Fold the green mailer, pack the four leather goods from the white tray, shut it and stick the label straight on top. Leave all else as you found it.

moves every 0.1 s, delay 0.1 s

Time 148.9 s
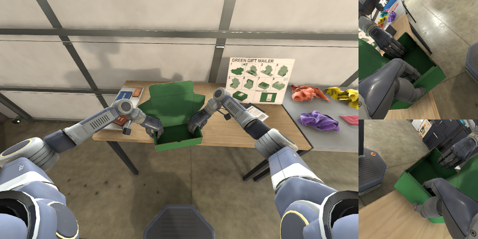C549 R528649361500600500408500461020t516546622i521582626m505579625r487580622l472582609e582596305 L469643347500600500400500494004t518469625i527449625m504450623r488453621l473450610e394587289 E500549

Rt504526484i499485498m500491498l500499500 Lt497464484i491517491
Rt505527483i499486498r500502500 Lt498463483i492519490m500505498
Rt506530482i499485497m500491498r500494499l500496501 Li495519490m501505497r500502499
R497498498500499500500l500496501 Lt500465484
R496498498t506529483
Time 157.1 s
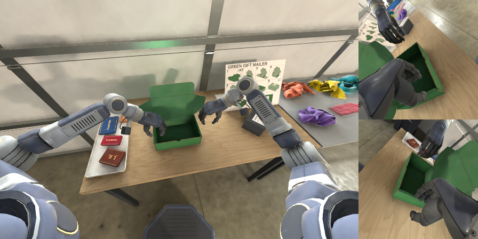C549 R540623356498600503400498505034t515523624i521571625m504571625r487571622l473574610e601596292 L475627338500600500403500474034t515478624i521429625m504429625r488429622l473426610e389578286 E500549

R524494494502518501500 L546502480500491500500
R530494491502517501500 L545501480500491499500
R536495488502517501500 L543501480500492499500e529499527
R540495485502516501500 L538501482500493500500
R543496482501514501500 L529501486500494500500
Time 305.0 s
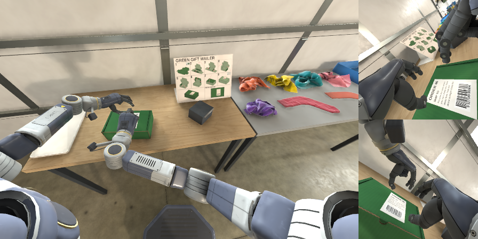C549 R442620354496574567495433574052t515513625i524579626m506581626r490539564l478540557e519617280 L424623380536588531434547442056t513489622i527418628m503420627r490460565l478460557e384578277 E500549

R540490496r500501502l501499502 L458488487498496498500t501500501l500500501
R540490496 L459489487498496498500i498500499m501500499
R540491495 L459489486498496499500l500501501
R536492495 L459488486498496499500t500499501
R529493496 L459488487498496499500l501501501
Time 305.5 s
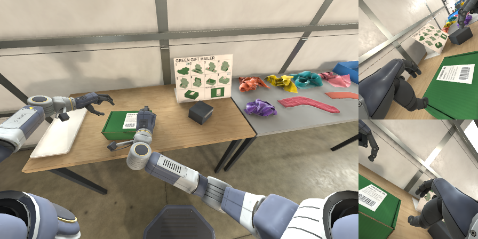C549 R464615351496574567495433574057t515511625i524582625m506583625r490540566l479539560e535627275 L401617373536588531440547435060t514491623i525417626m506416626r490460566l478460559e380574269 E500549

R519495498 L464490488499496499500
L471492490499497499500t501499501i499500500
R502499499 L482495494
L494497498t501499500
R501500499
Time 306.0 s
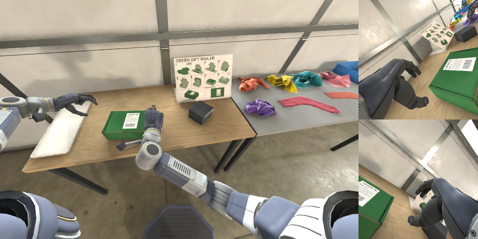C549 R470613351496574567495433574057t515511625i524582625m506583625r490540566l479539560e540629272 L385613369536588531444547432058t515490625i524417625m506416625r490460566l479461560e379572267 E500549

hold
hold
hold
hold
R500500499
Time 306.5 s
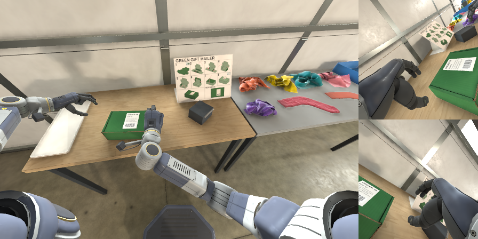C549 R470613351496574567495433574057t515511625i524582625m506583625r490540566l479539560e540629272 L385613369536588531444547432058t515489624i524417625m506416625r490460566l479461560e379571267 E500549

hold
hold
hold
hold
hold
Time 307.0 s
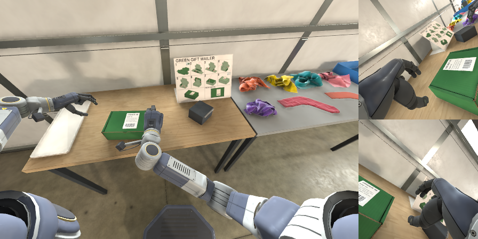C549 R470614351496574567495433574057t515511625i524582625m506583625r490540566l479539560e540629272 L385613369536588531444547432058t515489624i524417625m506416625r490460566l479461560e379571267 E500549

done
